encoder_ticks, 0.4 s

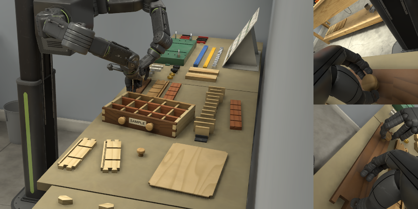R joints 98 51 -122 122 97 -34 -29, 380 -104 25, 0 -6 -100, 0 100 -6, 38, tips 13 14 104, 20 65 105, 5 65 105, -8 34 56, -18 33 50. L joints 100 31 -122 103 134 -57 -92, 382 66 37, 0 2 -100, 77 64 1, 27, tips 12 -19 104, 20 -59 105, 5 -59 105, -8 -36 47, -18 -35 43. Torso joints 719. Base. Camera 883 -1865 720, -20 91 -38, 97 23 4
3161,2625,661,3439,3149,1656,1719,38,13,14,104,20,65,105,5,65,105,-8,34,56,-18,33,50,3181,2400,664,3223,3576,1397,998,27,12,-19,104,20,-59,105,5,-59,105,-8,-36,47,-18,-35,43,719,0,0,2048

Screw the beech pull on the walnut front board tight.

3157,2616,653,3431,3135,1656,1727,40,13,14,104,20,66,106,5,67,106,-9,34,55,-18,33,50,3320,2470,479,3438,3253,1858,1757,29,13,-19,104,20,-60,105,5,-59,105,-8,-36,50,-18,-34,44,719,0,0,2048
